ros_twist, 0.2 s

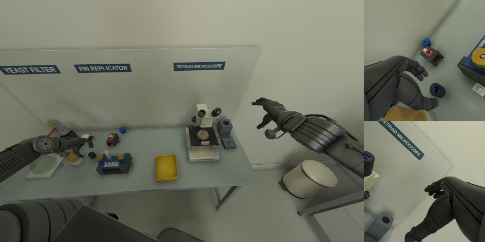R 577 -139 323, 53 22 -82, 77 29 57, 81, tips 12 -10 103, 17 89 104, 3 90 105, -11 90 102, -24 88 86. L 308 612 90, 0 0 -100, -99 -13 0, 46, tips 13 -10 105, 20 -68 105, 5 -69 105, -8 -34 56, -18 -33 50. Base. Camera 131 28 636, 69 23 -68, 32 -95 0

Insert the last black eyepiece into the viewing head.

right_twist: {linear: {x: 0.000, y: 0.000, z: 0.000}, angular: {x: 0.00, y: 0.00, z: 0.00}}
right_gripper: {position: 0.081}
right_thumb: {thumb_x: 0.000, thumb_y: 0.000, thumb_z: 0.000}
right_index: {index_x: 0.000, index_y: 0.000, index_z: 0.000}
right_middle: {middle_x: 0.000, middle_y: 0.000, middle_z: 0.000}
right_ring: {ring_x: 0.000, ring_y: 0.000, ring_z: 0.000}
right_little: {little_x: 0.000, little_y: 0.000, little_z: 0.000}
left_twist: {linear: {x: -0.002, y: -0.008, z: 0.000}, angular: {x: 0.00, y: 0.00, z: 0.00}}
left_gripper: {position: 0.047}
left_thumb: {thumb_x: 0.000, thumb_y: 0.000, thumb_z: 0.000}
left_index: {index_x: 0.000, index_y: 0.000, index_z: 0.000}
left_middle: {middle_x: 0.000, middle_y: 0.000, middle_z: 0.000}
left_ring: {ring_x: 0.000, ring_y: 0.000, ring_z: 0.000}
left_little: {little_x: 0.000, little_y: 0.000, little_z: 0.000}
cmd_vel: {linear: {x: 0.000, y: 0.000}, angular: {z: 0.00}}
